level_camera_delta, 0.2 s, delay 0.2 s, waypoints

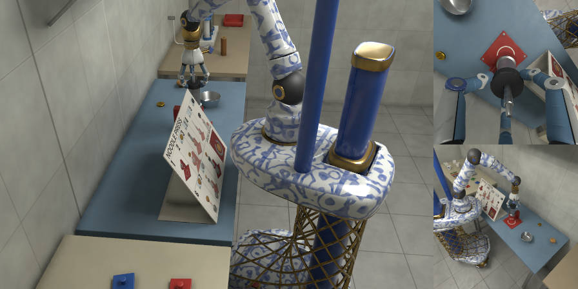R -98 697 1424, 0 100 -1, 14 -1 -99, 51, tips 0 -32 146, 32 16 146, -30 16 146. Base. Camera 928, 0 58 82, 100 1 0

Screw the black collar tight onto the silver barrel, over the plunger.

R499500499501560500485t500520492i471486487m528484487 B500500500
